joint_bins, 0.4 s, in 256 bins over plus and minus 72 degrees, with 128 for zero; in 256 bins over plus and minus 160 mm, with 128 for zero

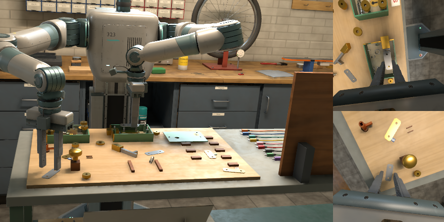R joints 87 35 -92 69 -91 85 -116, 741 -301 924, 0 0 -100, 50 87 0, 38. L joints 100 15 -106 127 -90 73 21, 408 4 941, 0 0 -100, -100 1 0, 25. Torso joints 716. Base. Camera 2021 -291 1481, -93 24 -28, 23 97 7

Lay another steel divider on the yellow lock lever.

128 128 128 128 128 128 128 76 128 128 128 128 128 128 128 31 128 128 128 128
